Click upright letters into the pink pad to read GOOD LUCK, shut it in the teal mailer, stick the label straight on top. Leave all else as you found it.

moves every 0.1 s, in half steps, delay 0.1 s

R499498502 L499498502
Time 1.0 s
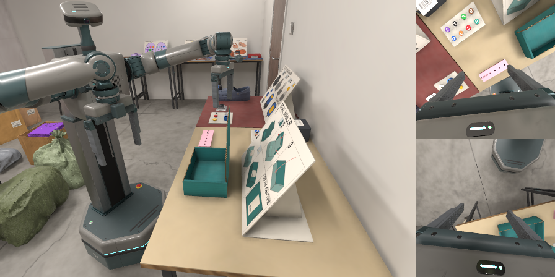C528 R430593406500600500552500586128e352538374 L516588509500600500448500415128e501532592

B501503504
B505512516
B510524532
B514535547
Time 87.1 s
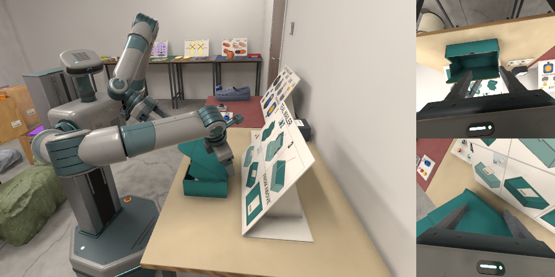C528 R514618429518583553536544418110e421567367 L470594444574566491512500599084e434508522

R498502503 L518472441
L512484470
hold
hold
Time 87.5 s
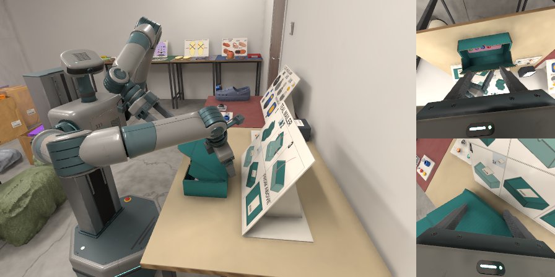C528 R514618429518583553536544418110e421567367 L473590434570571491513500599084e437510518

L500498500
hold
hold
R497502501 L510504499
R498502499 L518514497
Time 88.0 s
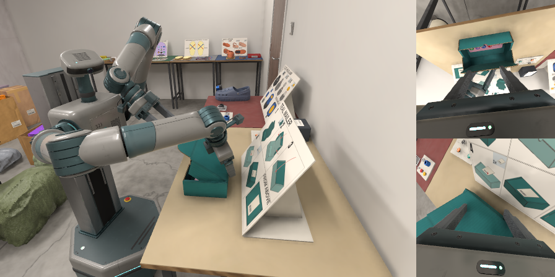C528 R514618429518583553536544418110e421567367 L473590433570570491513500599084e437510518

L515530498
L504546500
L493554503
L489558503
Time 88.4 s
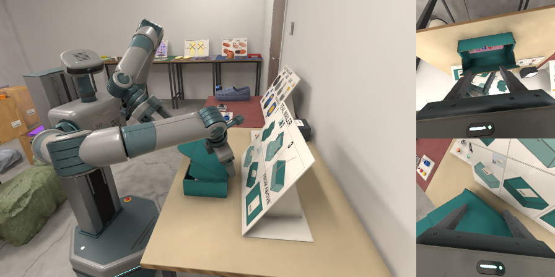C528 R514618429518583552536544418110e421567367 L474595433570570491513500599084e438512516

L493560503499500502500
L501562503
L509562501e514522473
L519562500e515524472
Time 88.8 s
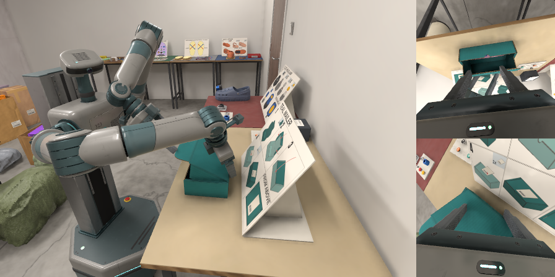C528 R515618429519583552538543418111e421567367 L472603433570571491513500599084e439514512

L530560497
L537554497
L543540496
R493502503497500501500 L547530496
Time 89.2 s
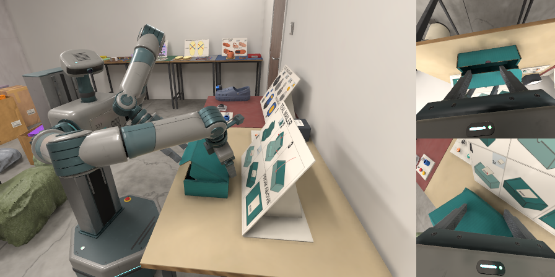C528 R514618428518583552537544418110e421567367 L475611433570571491513500599084e441517510

R492504505496498500500 L549518497
R491506504494496499500 L546510498
R490510505489494498500 L532508498
R491512504486494496500 L518512502
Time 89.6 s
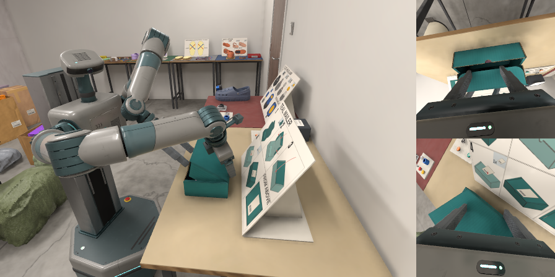C528 R514619429519584551538542417110e421566367 L483615432570571491513500599084e446521509

R490514505483492494500 L503518502
R490516505479492492500 L495522504
R490520505478492491500 L491516504
R491522506475492491500 L490508505
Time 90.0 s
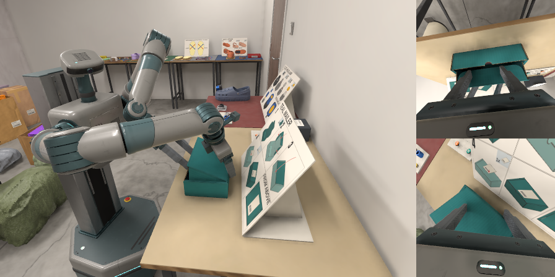C528 R513620429521587544543533416110e420564367 L482618432570571491513500599084e447522507

R491522506473492490500 L485498505
R492522509473494490500 L480492506
R493524507476496490500 L471482508
R493524507479496492500 L466476509e472482499
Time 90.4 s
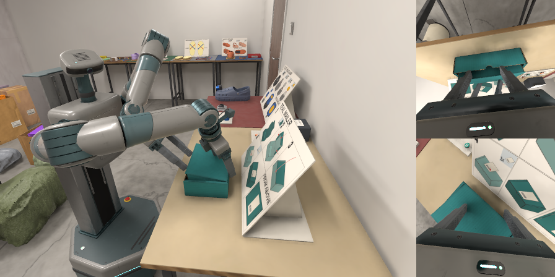C528 R513621429524590536546522414110e420561368 L479618432570571491513500599084e446522507

R496518507484498495500 L467480508e475484499
L474484505e480490497
Le495498497
hold
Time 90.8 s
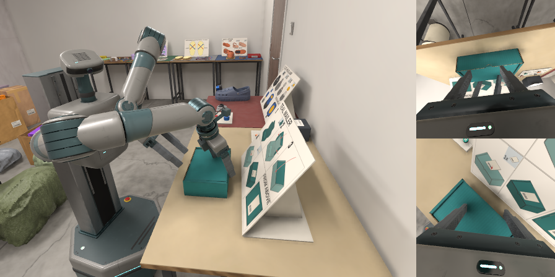C528 R512623429527592530548514413109e419558369 L475616433570571491513500599084e442519507

hold
L498498503
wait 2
R502500504 L499486513502502501500
R506488501 L504476528508506503497
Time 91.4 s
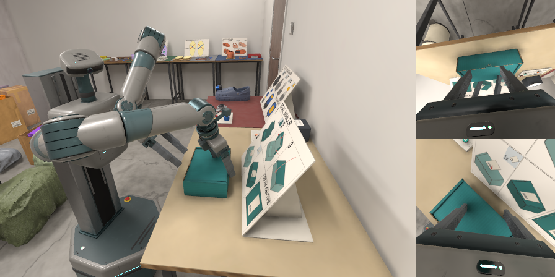C528 R512623429526592530548514413109e419558370 L474615433570571491513500599084e442518507

R511466502 L533472561517516506500
R511446502497502498492 L566476591529528511495
R504444500496508502500 L596484614538536512500
R498456499495516508472 L612490626543540510495e582514638
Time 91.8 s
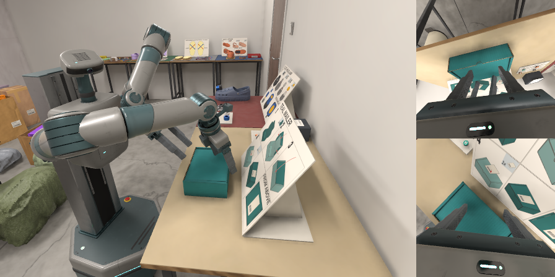C528 R514617429527592528547513413102e420556372 L482611444566575492525489596076e449517522

R492462495488532519500e513452551 L621496627545540507500e571520631
R485458491483548527476e521440572 L624498626546540505495e562526623
R480452490480560537500e529434593 L628500624547542501500e554530614
R478446491477566540484 L632500624547542496495e548532605
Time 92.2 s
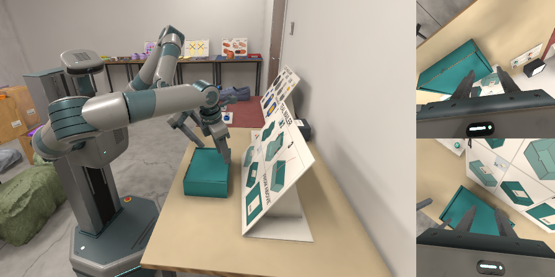C528 R513612428521596519530512406056e421550377 L499611461562578496543470585066e458519537

R478450491478562538500 L636502622547542492500
R479454492480556532495 L636504618547542489495e555554600
R483466494485542524500 L640504613544542485500e567578608
R488474497489530517500 L643504610544542482500e566588609
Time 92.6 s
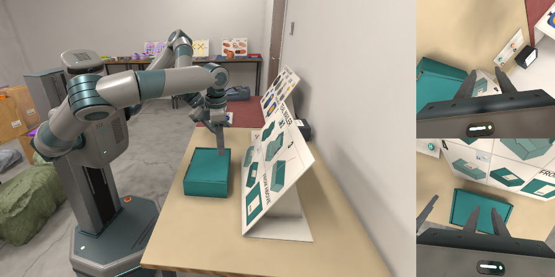C528 R509604427504600503493504400035e427541394 L523612482565576501561448560056e468527559

R491486499 L646504610543540477500e562596609
L648504606540540473500e553600608
L650502600538540469500e545600606
L650500596536542468500e538608606
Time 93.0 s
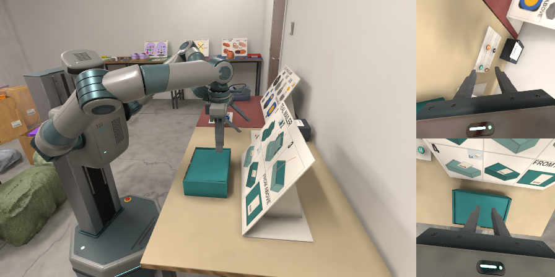C528 R509602427500600501486501401035e428540398 L546613498574568501564430532056e476542576

L653498590534542464500e525600600
L654498586530542462500e519602594
L643496577525538464500e514598584
L627496565521534466500e511584566
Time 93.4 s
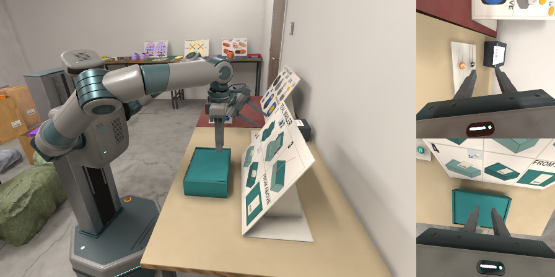C528 R509602427500600501486500401035e428540398 L570613512584554494554416506056e479557591

R497498498 L597496541514526473500
L567498521509516482500
L537500504
L518498497501504494500
